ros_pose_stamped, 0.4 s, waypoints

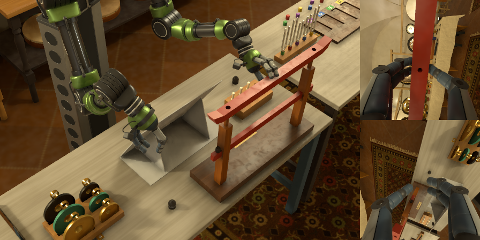R 565 -424 441, 21 3 -98, -97 -14 -21, 28, tips 0 -23 145, 12 22 146, -12 22 146. L 722 80 415, 89 -46 1, 1 0 -100, 24, tips 0 21 144, 12 -20 146, -12 -20 146. Base. Camera 1161 -1202 1587, -37 58 -72, 84 54 1
right_pose: {position: {x: 0.5655, y: -0.4235, z: 0.4411}, orientation: {x: -0.751, y: 0.652, z: -0.070, w: 0.082}}
right_gripper: {position: 0.0280}
right_thumb: {thumb_x: 0.0000, thumb_y: -0.0231, thumb_z: 0.1451}
right_index: {index_x: 0.0115, index_y: 0.0220, index_z: 0.1463}
right_middle: {middle_x: -0.0115, middle_y: 0.0219, middle_z: 0.1464}
left_pose: {position: {x: 0.7216, y: 0.0800, z: 0.4152}, orientation: {x: -0.365, y: 0.601, z: -0.606, w: 0.373}}
left_gripper: {position: 0.0238}
left_thumb: {thumb_x: 0.0000, thumb_y: 0.0208, thumb_z: 0.1439}
left_index: {index_x: 0.0115, index_y: -0.0202, index_z: 0.1458}
left_middle: {middle_x: -0.0115, middle_y: -0.0201, middle_z: 0.1460}
base: {forward: 0.0000, left: 0.0000, turn_left: 0.000}

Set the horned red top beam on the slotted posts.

right_pose: {position: {x: 0.5652, y: -0.4235, z: 0.4411}, orientation: {x: -0.751, y: 0.652, z: -0.070, w: 0.083}}
right_gripper: {position: 0.0283}
right_thumb: {thumb_x: 0.0000, thumb_y: -0.0232, thumb_z: 0.1451}
right_index: {index_x: 0.0115, index_y: 0.0222, index_z: 0.1462}
right_middle: {middle_x: -0.0115, middle_y: 0.0218, middle_z: 0.1465}
left_pose: {position: {x: 0.7208, y: 0.0803, z: 0.4079}, orientation: {x: -0.363, y: 0.595, z: -0.612, w: 0.375}}
left_gripper: {position: 0.0092}
left_thumb: {thumb_x: 0.0000, thumb_y: -0.0015, thumb_z: 0.1344}
left_index: {index_x: 0.0115, index_y: -0.0019, index_z: 0.1391}
left_middle: {middle_x: -0.0115, middle_y: -0.0012, middle_z: 0.1391}
base: {forward: 0.0001, left: 0.0001, turn_left: 0.000}
